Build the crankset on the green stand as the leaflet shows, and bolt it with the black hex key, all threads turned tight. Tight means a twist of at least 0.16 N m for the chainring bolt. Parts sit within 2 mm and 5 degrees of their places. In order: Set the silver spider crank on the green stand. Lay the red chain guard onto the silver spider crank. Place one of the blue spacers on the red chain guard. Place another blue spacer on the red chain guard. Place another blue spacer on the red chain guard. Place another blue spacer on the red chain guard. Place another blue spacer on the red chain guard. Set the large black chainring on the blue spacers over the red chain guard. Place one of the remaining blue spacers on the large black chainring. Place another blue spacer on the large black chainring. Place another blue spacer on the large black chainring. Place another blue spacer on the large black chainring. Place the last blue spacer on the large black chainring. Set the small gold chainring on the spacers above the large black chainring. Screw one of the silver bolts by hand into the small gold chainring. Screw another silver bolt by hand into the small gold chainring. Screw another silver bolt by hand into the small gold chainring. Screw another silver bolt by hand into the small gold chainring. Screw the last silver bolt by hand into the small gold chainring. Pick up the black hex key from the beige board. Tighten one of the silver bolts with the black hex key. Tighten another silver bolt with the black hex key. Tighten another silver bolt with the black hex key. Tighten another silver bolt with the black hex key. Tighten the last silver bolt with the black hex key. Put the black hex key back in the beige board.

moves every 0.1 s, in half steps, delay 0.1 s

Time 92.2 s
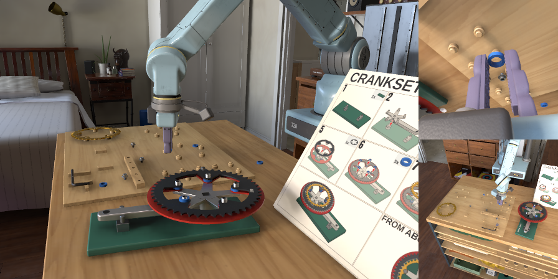C517 R476564436499600501502499600016e536461458

R546486399499506498500
R544486400499506498500
R544484400500508500500
R545484402500506500500
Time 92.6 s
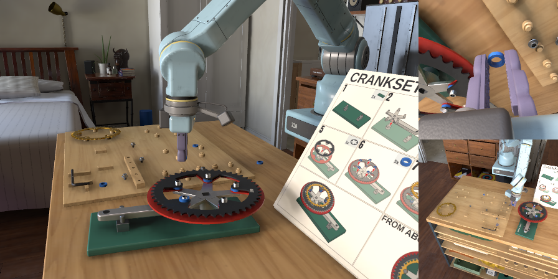C517 R485562416499600501506500600016e544464448

R547486401500506500500
R544488403500506500500
R541488407500506500500
R536490417500506500500
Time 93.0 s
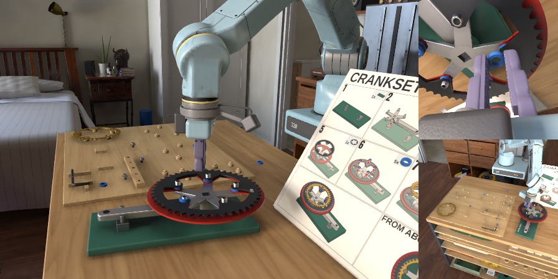C517 R495558392499600501512499599016e552471439

R531496432
R527504441498504501500
R521512454
R514518470499502498500
